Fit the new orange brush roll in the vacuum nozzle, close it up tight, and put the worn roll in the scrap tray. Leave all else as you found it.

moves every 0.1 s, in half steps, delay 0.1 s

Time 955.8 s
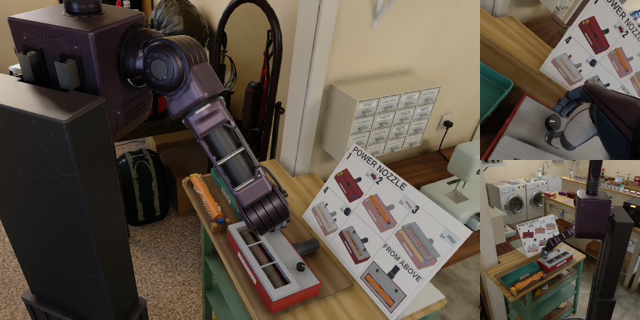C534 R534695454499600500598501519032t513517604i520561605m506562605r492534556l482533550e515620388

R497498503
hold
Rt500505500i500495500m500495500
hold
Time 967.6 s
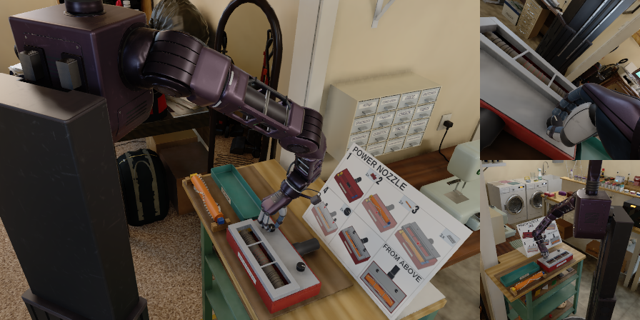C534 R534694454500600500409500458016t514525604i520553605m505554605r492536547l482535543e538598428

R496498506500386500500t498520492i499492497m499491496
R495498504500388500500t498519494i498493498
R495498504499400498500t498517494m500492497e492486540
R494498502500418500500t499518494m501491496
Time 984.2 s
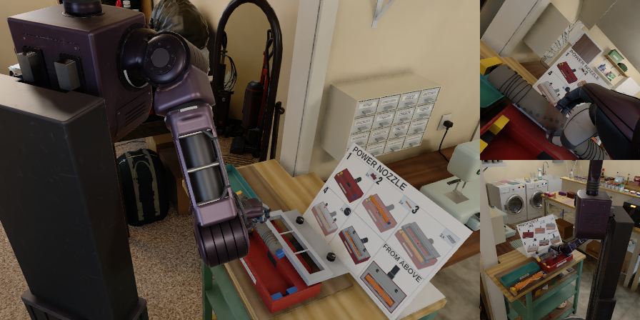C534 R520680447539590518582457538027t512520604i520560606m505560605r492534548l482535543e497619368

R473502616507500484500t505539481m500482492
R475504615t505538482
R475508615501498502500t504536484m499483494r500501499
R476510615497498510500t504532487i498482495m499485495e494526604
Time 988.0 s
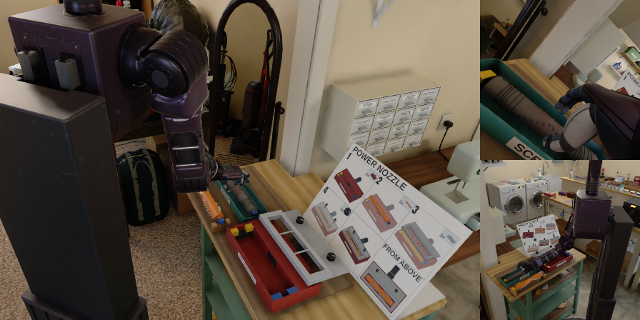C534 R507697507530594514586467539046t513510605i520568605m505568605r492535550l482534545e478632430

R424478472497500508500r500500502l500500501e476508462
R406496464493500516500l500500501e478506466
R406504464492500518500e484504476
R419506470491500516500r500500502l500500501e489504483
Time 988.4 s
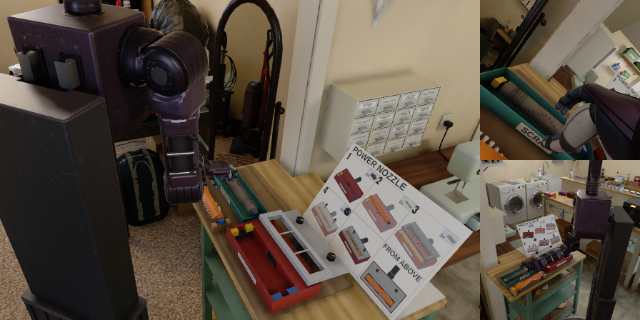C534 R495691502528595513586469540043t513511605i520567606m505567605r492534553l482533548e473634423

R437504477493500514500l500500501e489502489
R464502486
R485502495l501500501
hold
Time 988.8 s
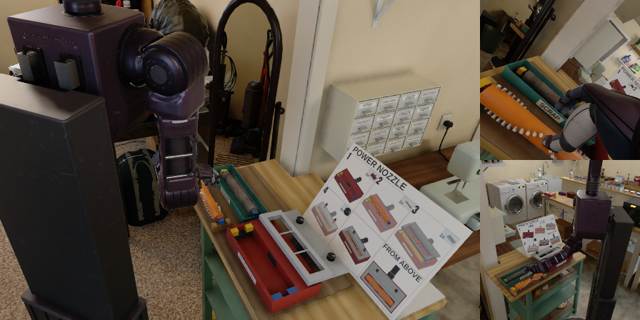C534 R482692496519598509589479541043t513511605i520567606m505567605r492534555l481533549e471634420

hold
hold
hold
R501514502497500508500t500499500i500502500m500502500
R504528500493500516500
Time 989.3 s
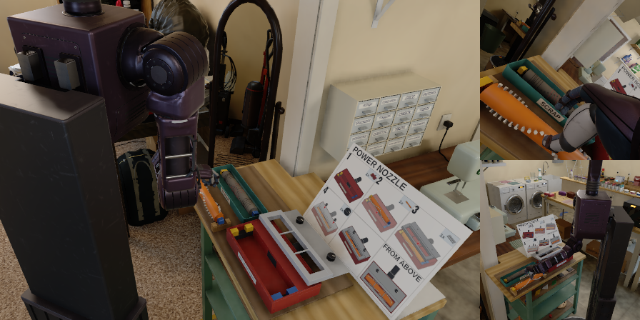C534 R482692496519598509589479541043t513511605i520567606m505567605r492534555l482533549e471634420

R505536502493500514500
R503536501497500508500e512498515
R498532501e514498518
R499530498e513498516
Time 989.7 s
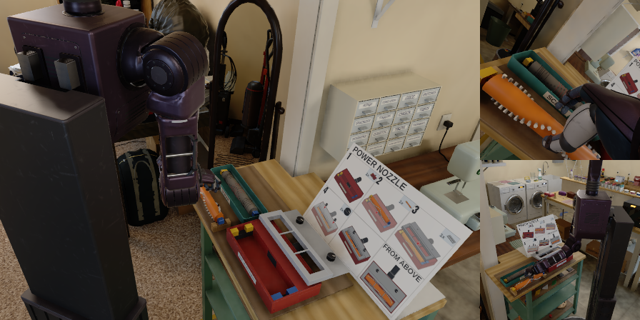C534 R482698497511599505590488541045t513511605i520569606m505568605r492534555l482533549e472634422

R499518498e506498510
R500508500e502500506
Re501502502
hold
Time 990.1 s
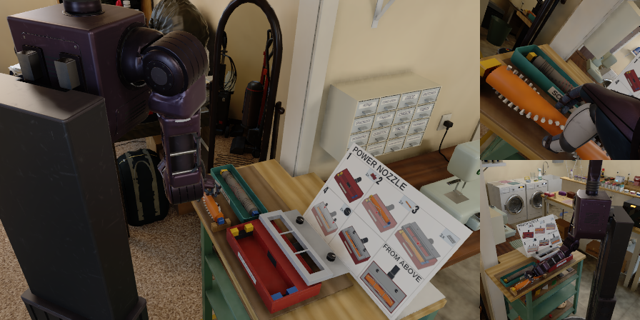C534 R482702496511599505590488541045t513511605i520569606m505568605r492534555l482533549e474634424

hold
Rt500511500i500488500m500488500
hold
Rt500505499i500498499m500498499
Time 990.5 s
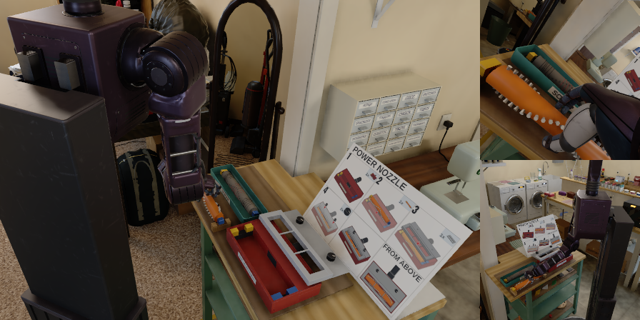C534 R482702496511599505590488541042t513512605i520567606m505566605r492534555l482533549e474634424

Rt501522493i499491497m499491496r500500498l500500499
Rt504539482i498481494m499482492l500500498
Rt507548471i497474490m499475488r500500497
R498492501t507545472i497474490l500500498
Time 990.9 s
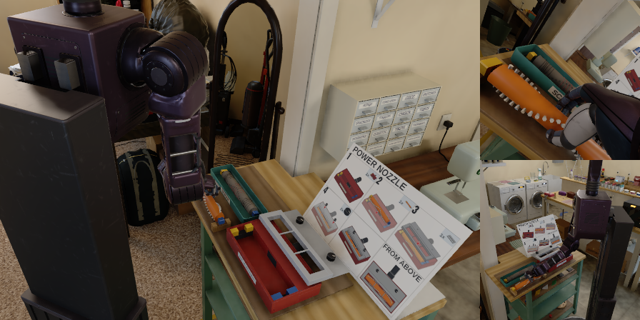C534 R482703496511599505590488541027t513521604i520560605m505560604r492534554l482533548e474634424

R498480501t507546472i498473490m500474488r500500498l501500498
R500456500503502492500t508545473m502475489r500500498
R499430498508502482500t508543475i502475491m503477490r500500498l500501498e482504471
R507422480513500473500t507540479i503479493m500481492r500500498l500500498e472506446
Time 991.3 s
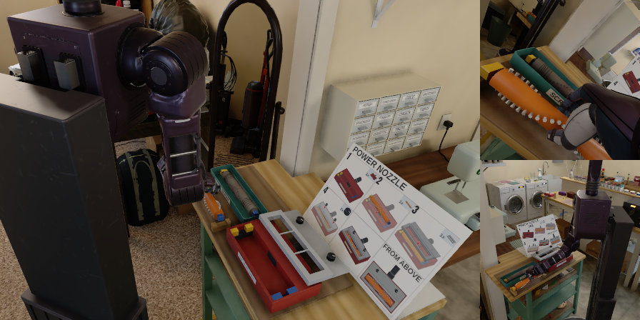C534 R482699496512599506590487541026t511521604i514559605m504559604r492534552l483533546e474634423

R523436448514500469500t505534485i502484495m497484494r500500498l500500498e470504417
R543458418514500469500t504526491i501489497m496488496r500500498l500500498e472500397
R554478401512500470500t503519494i500492498m499491497r500501498e486494389
R560492395511500474500t502514496i500495499m499494498l500501499
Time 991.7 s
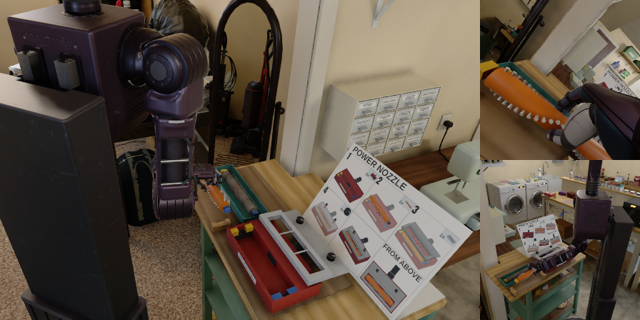C534 R487686488530594514586467539026t512520604i519559605m505559605r492534549l482534544e469635408

R560498397509500479500t501512497i500495499
R562498400507500484500t501517495i500493498m499492497r500501499l500501500
R560498401t502526492i499488497m500488496
R561500399499500498500t504538483i498482494m500482492e525466411
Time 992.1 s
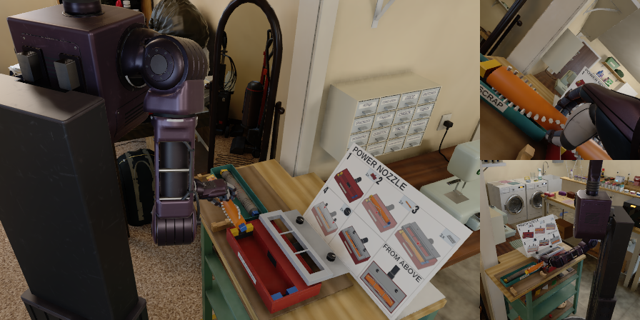C534 R500684468543588520580453537028t513519604i520560605m505560605r492535548l482535543e474632388

R561502399498502505500t506545474i497476491m499477489e524460413
R562502400494502511500
R562502402491500516500t506543475r499501500
R563508404490500519500t505540479i500477492m501479491
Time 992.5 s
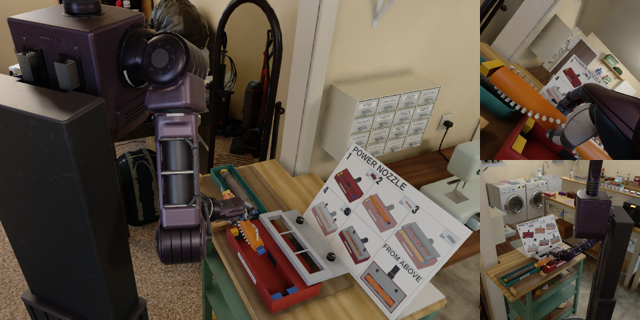C534 R512685448540589519581455537026t513521604i517560605m503559605r492535547l482535543e481624371

R561516409491500521500t503537482i501478493m502481492
R547528428491500516500t501533486i501482495m503484494
R525540460493500509500t500528489i501485496m502487495e528486493
R507540486t499523492i500488497m501489496r500500499
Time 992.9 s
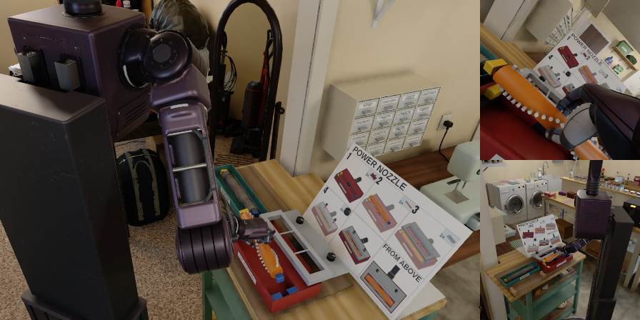C534 R524688430528595514586469540026t514521604i519560605m504559605r491536547l482535543e491614360

R500522500t499519495i500491498m500491497
Rt499516496i500492499m500492498
R498500501t501517495m499491497
Rt502519495i499492498m499490497
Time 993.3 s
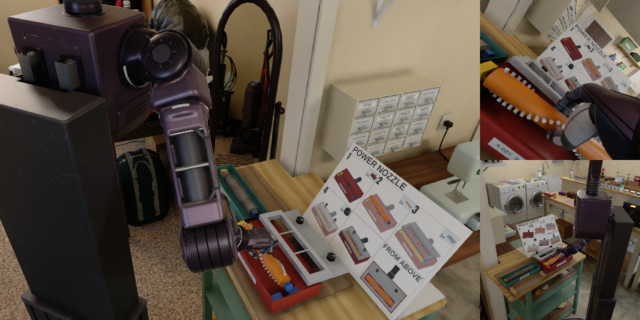C534 R525694428527596512587470540027t511519605i520559605m506560605r491536547l482535543e492615361

R500500500501500502500t503519495
R498504501506504500500t504523493i499490497m499488496
R496508501510508498500t504527491i499488497m499486495
R494510502509506496500t504529489i499487496m499485494
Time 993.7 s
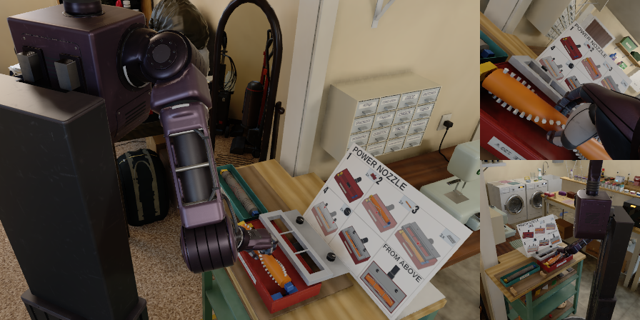C534 R525694428527595513587470539027t511519604i520559605m505560605r491536547l482535543e492615361

R496510501
Rt504529490
R499504503t504528490
R496502501i498488497m500486495
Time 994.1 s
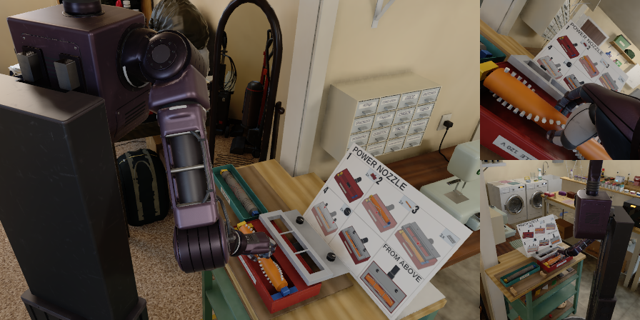C534 R524696428528594517588467536027t511520604i520559605m505559605r491536547l482535543e489617362

R494502500498500501500t504525492i498489498m500488496
R494500500495500509500t504523493i499490498m500489496
R499502503492500518500t504521494i499491498m499489496
R501504504490500523500t503518495m499490496
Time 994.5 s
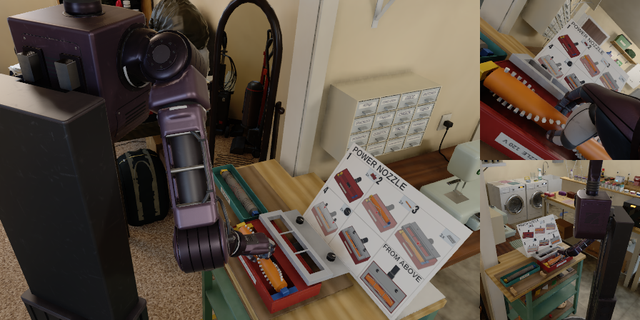C534 R524697427527595515588469536027t512520605i520559606m506560606r491536547l482535543e489617362

R501506504489500521500t503516496i499492498m499491497
R501510502493500514500t503515496m499490497
R499512503t503519495i499490497m499489496
R499514503t504523493i499488497m499487495
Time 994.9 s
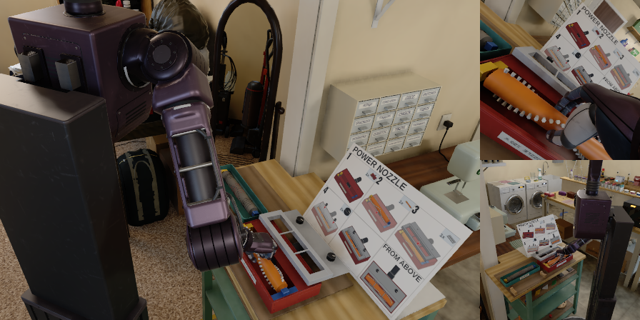C534 R524698428514599509591484538027t512520605i520560606m505560606r491536547l482535543e494616363

R499512503t505527490i499486496m499485494
R498508501t505529489i498485496m500484494
Rt505530489
hold
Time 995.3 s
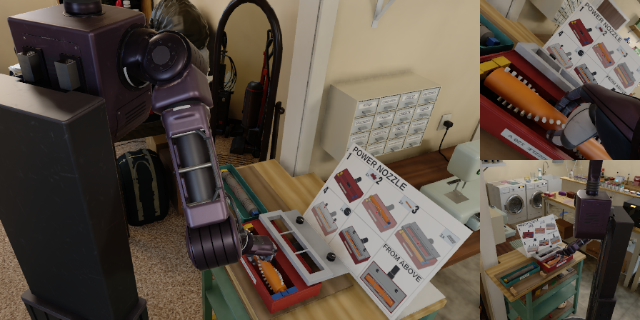C534 R524701428514599509591484538027t512520604i520559605m505560605r491536547l482535543e494617364

Rt505529489
Rt505527490i499486496m499485494
Rt502514497i499493499m499492498
Rt499500500i499500500m500499500
R499502503t500498500i500502500m500502500
Rt500496500i500504500m500504500
Rt501493500i500506500m500506500r500500501l500500501
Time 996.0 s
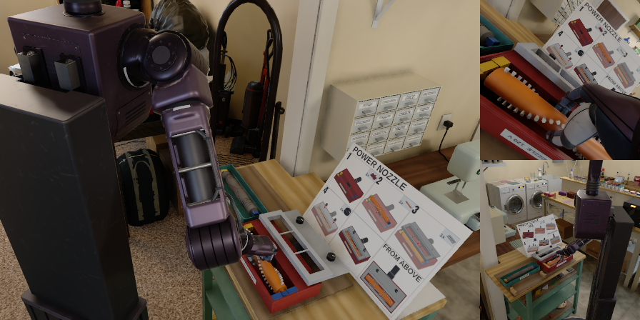C534 R524701428513599509591484538030t512519605i520561606m506561605r491536547l482535543e494617364

Rt501492500i500504500m500507500r501497503l500500503
R498494501i500501500m499507500r500498505l501498504
R498480501t501491499m499507500r500499503l501497504
R498458501t501492499m499505500r500500502l501499504
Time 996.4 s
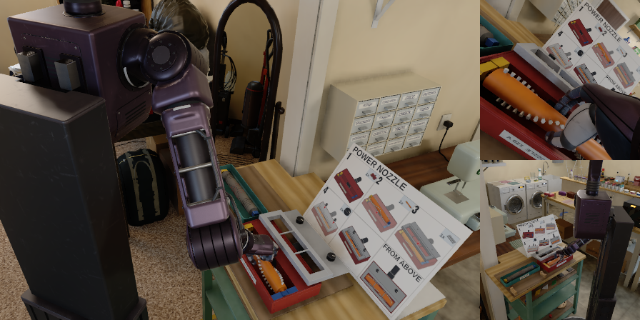C534 R524700428513599509591484538037t513516605i520565606m506567605r492534551l482534546e494616364

R501432502501500502500t500494499m500499500r500501503l500500503e530464473
R521428511496500506500t500501500m500496500l500500502
R556448527491498514500t500503501r500500503
R583474542487496520500t500504501
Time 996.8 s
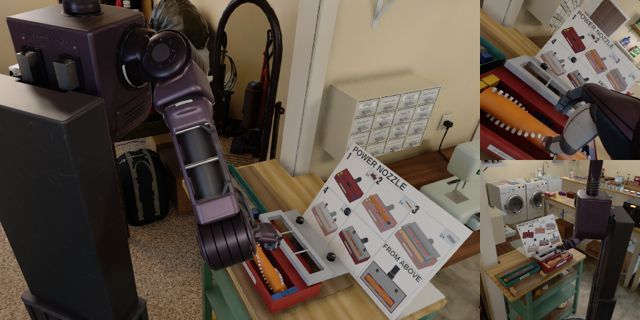C534 R527688429511599508592487538043t513511604i520565606m505567605r492535554l482533550e500611360

R595492551485494523500
R587498545487496520500e596472559
R572496536490496517500e577474553
R546496523493498514500
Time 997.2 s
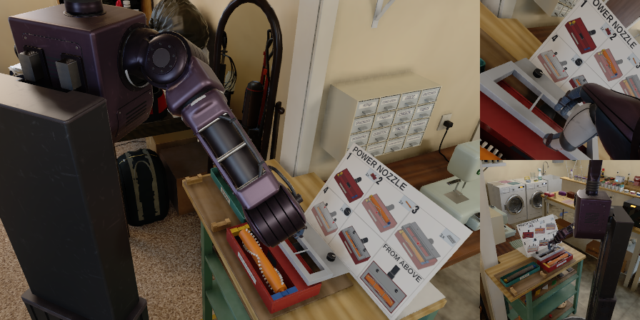C534 R544687437496600499591504541039t513514605i520565606m505565605r492534555l482533550e519606369

R521496511
R503498503
hold
hold
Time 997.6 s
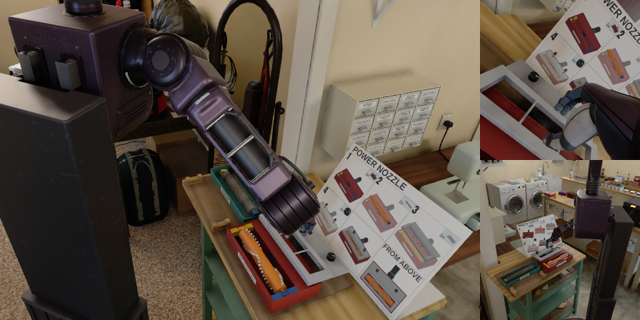C534 R548686439491600496591509541039t513514605i520565606m505565605r492534555l482533550e525603374

R499504503t500494500i500506500m500506501
R498508501t500482500i500518500m500518501
R498510501t500477498i500521499m500523500
R498508501t500482498
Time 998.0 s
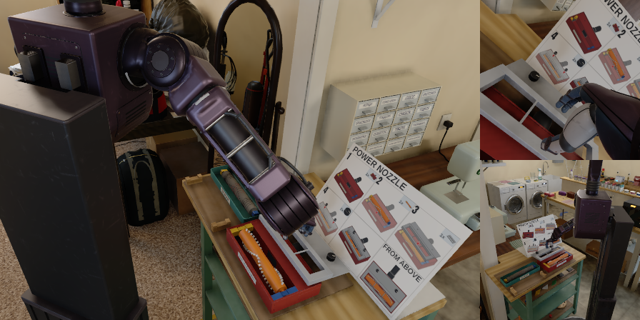C534 R548687439492600496591509541061t513503605i520576606m505576606r492534555l482533550e525604374

R498508501499500498500i500509498m500509499
R496508501
R496508501
R498506501
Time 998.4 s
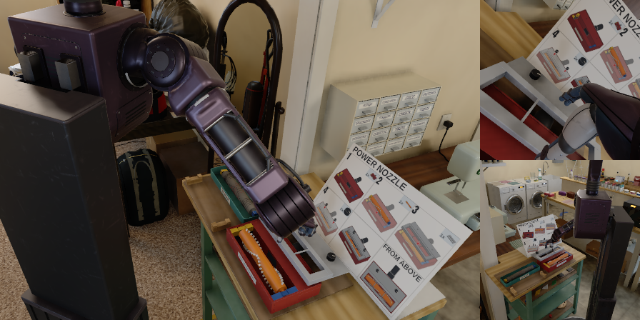C534 R548689439492600496591509541081t513490603i520589604m505590605r492534555l482533550e524605374

R498506501
R498506501
R499512503
R499518503
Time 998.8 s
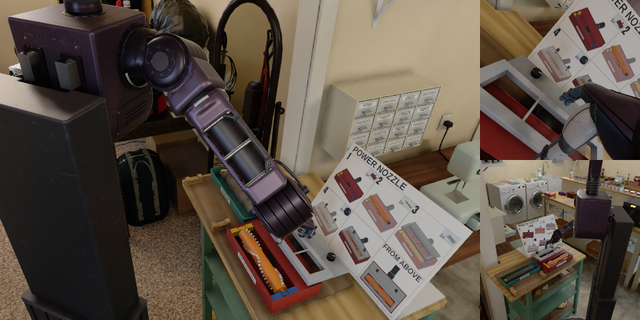C534 R548690439492600496591509541081t513490603i520589604m505590605r492534555l482533550e523606375

R497524503
R498522501
R498514501
hold
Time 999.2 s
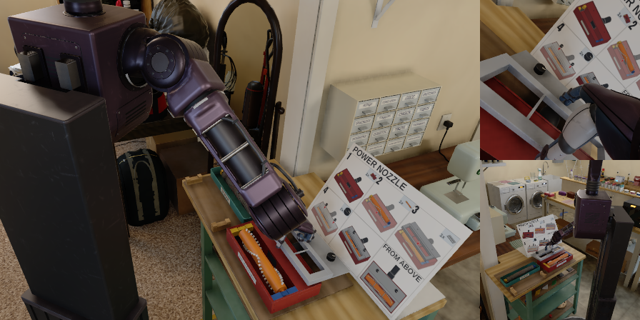C534 R548695439492600496591509541081t513490603i520589604m505590605r492534555l482533550e521609376

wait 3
Rt500502501i500499501m500499500
Rt500510501i500491501m500489500
Rt500509501
Rm500495500
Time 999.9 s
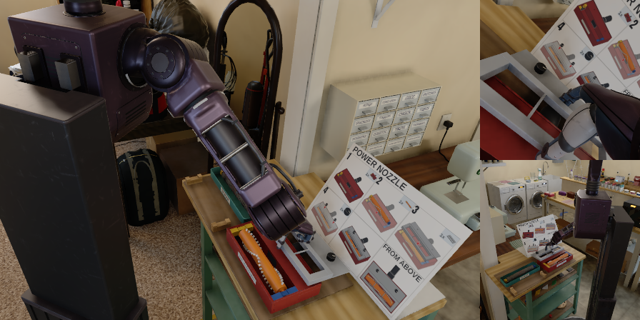C534 R548695439492600496591509541077t513495604i520584605m505584605r492534555l482533550e521609376

Rt500513502i500495501m500495500
Rt501536500i499483503m500484500r500500498l500500498
Rt503556490i498472501m500473496l501500498
R490496497503500497500t504559486i498468499m499470495r500500498
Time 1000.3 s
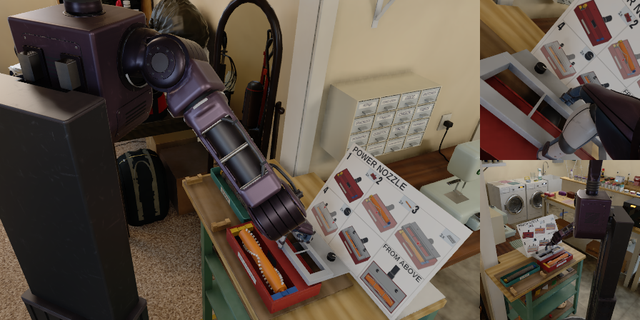C534 R548695439492600496591509541073t513498605i520583605m505583605r492534554l482533549e521610376

R477492490503500492500i498467499m499469495r500500498l501501498
R454490482506500487500r500500498
R435490472506500487500r500500498l500500498
R423492468506500487500r500500498l500500498e447504454
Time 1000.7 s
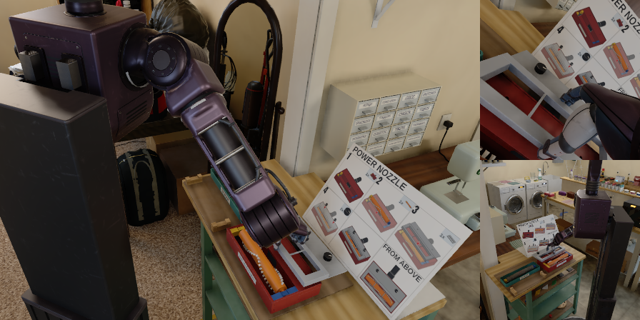C534 R543694436498600499591502542072t513498605i519583605m505583605r492534552l483534547e517610373

R422492466505500490500
R428496470505500490500r500500498l500500498
R436498474506500487500
R455500483505500490500
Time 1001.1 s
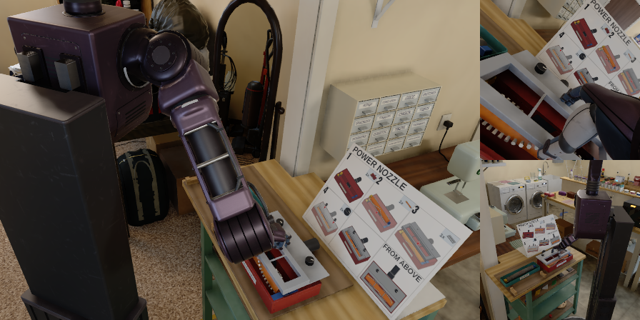C534 R529693430505600502591494542072t513498605i519583605m505583605r492534549l482533545e506611364

R476500492r500501498l500501499
R494500500501500497500
hold
hold
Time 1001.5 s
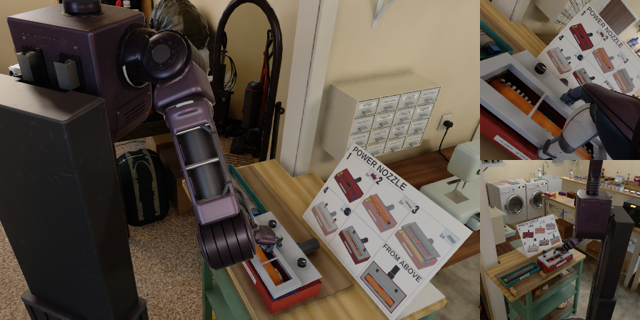C534 R525693428510599504590489541072t513498605i519583605m505583605r492535548l482534543e499612361

R497502503500498500500
R495504504r499501499l500501499
R497506503
R498506501
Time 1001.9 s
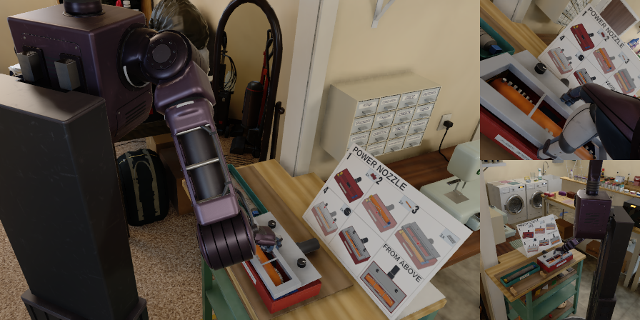C534 R524694428509599504590490542072t513498605i519583605m505583605r492535547l482535543e499612361

R501504497
R502500493
R502502495
R497502499
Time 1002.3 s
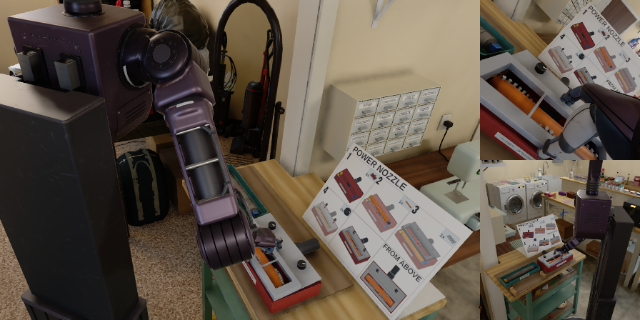C534 R524694428509599505590490542072t513498605i520583605m505583605r491536547l481535542e499612361

R494502500500500500500
R491500499
R491500499
R492500501498500501500
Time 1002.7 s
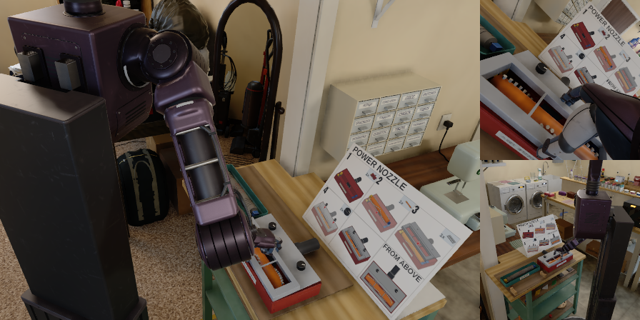C534 R524695427509599505590490542072t514499605i519583605m504583605r491536547l481535542e498613361

hold
Rt502556486i499466499r500501500
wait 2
R496494501502500499500
R499490503
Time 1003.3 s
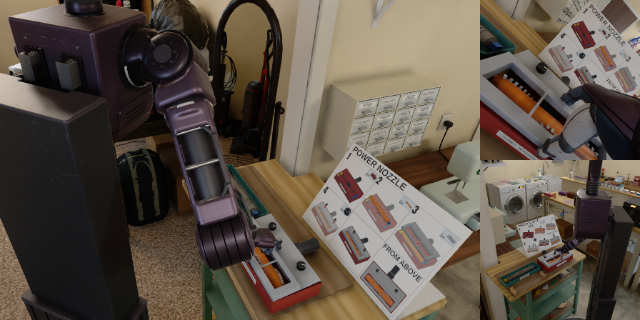C534 R524695427509600504590490542072t514499605i519584605m504583605r491536547l482535542e498613361

R501486504
R502488506
R502492506
hold
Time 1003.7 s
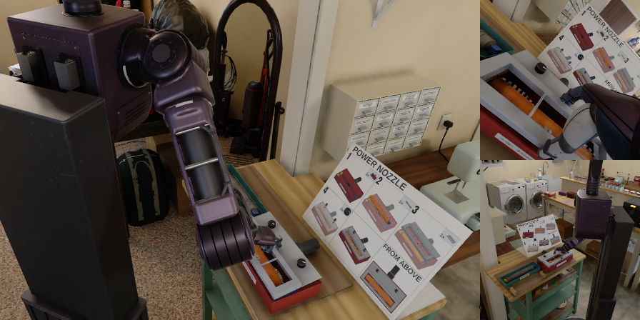C534 R524693428509600505590490542072t512499605i520583605m505583605r491536547l482535542e499612361

hold
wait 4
R500498504
hold
hold
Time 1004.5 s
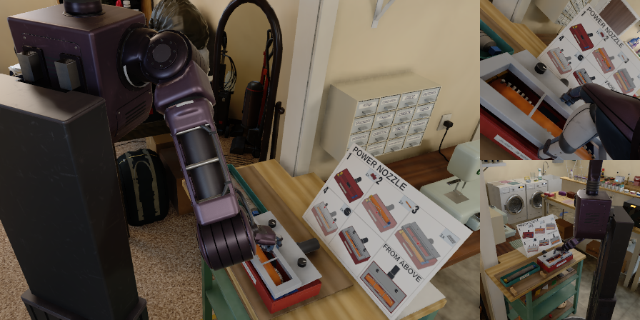C534 R524693428509599505590490542072t512499605i520583605m505583605r491536547l482535542e499612361

hold
R498502501501500497500
R497506503
R497508503
R499506503
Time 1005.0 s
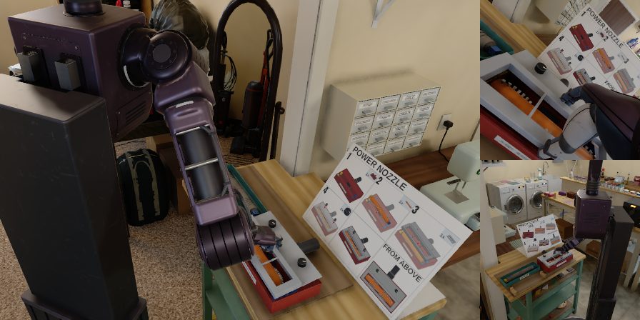C534 R524693428510599505590489542072t512499605i520583605m505583605r491536547l482535542e498613361

R500504496
R502502493
hold
R498502501
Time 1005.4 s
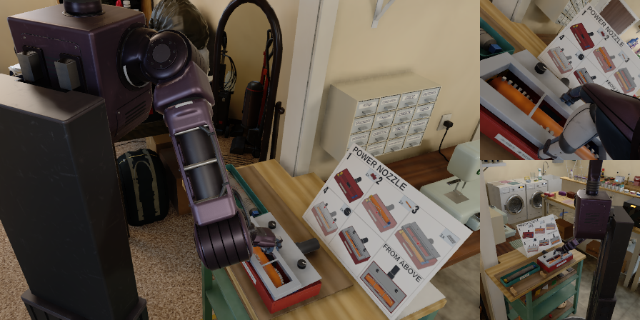C534 R524695428509599505590489542072t512499605i520583605m505583605r491536547l482535542e498613361

R494500500
R491500499
R491500499498500501500
R494500500
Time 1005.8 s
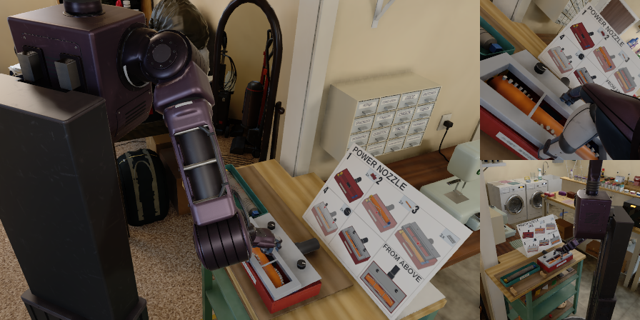C534 R524695428510599505590489542072t512499605i520583605m505583605r491536547l482535542e498613361

hold
hold
R496494501
R499490503502502499500
